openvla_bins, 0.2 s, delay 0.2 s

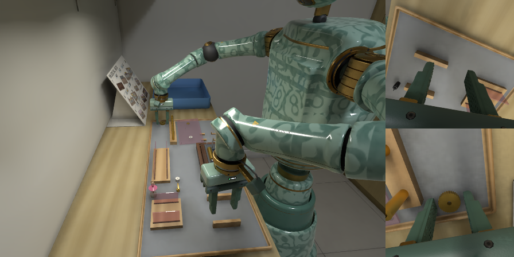R -156 -36 1171, -3 87 49, -99 3 -11, 39. L 75 186 553, -2 87 49, -96 12 -25, 45. Base. Camera 570, 3 -87 -49

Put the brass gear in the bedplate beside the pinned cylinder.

128 127 128 128 128 128 41 128 128 128 128 128 128 103 128 128 128
